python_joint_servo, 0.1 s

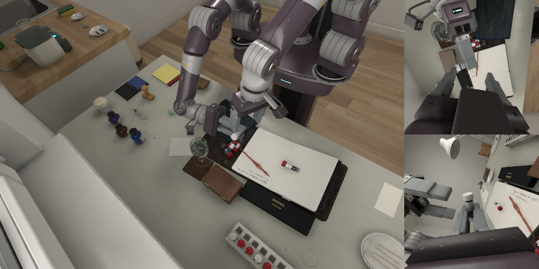R joints -8 38 46 62 -90 -89 -80, 464 93 167, -14 99 -2, 39 4 -92, 15. L joints -8 10 18 93 7 54 -107, 458 109 222, 7 -11 -99, -93 36 -10, 69. Torso joints 601. Camera 803 354 768, -35 -47 -81, -67 73 -14
right.servo_j([-0.140, 0.666, 0.809, 1.089, -1.576, -1.555, -1.399])
right.gripper.move(0.015)
left.servo_j([-0.145, 0.180, 0.311, 1.619, 0.123, 0.950, -1.863])
left.gripper.move(0.069)
torso.move(0.601)

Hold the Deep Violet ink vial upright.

right.servo_j([-0.139, 0.610, 0.887, 1.071, -1.592, -1.538, -1.756])
right.gripper.move(0.000)
left.servo_j([-0.182, 0.082, 0.336, 1.707, 0.070, 0.889, -2.144])
